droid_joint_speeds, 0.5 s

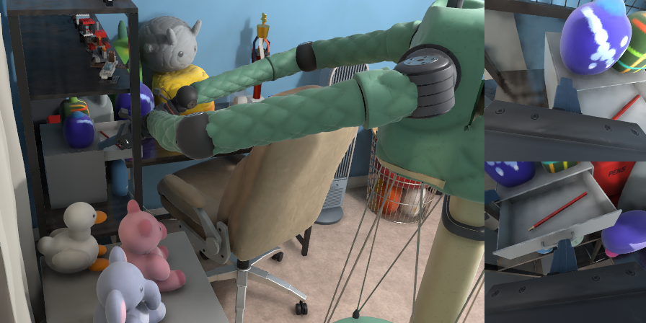R joints 67 26 -88 73 51 -25 25, 1020 -6 200, 63 49 -61, 62 -79 0, 0. L joints 73 28 -99 75 11 -68 102, 1047 202 224, 81 36 -46, 41 -91 1, 0. Torso joints 829. Camera 50 1486 1074, 31 -82 -49, -92 -39 7

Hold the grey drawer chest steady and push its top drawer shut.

[0.08, -0.27, -0.07, -0.40, 0.35, 0.10, -0.29, 1.00, 0.00, 0.00, 0.00, 0.00, 0.02, 0.00, -0.01, 1.00, -0.001]
